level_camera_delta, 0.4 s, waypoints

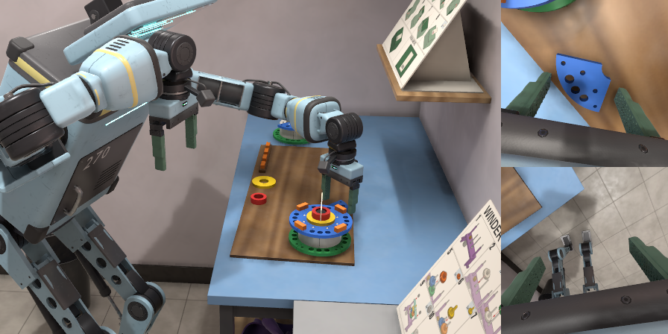R -147 527 1210, 0 100 0, -41 0 -91, 110. L 233 803 1524, 0 100 2, -62 -2 79, 84. Base. Camera 841, 0 42 91, 100 0 0

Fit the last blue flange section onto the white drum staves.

R500500500 L502513498500500500500 B500500500
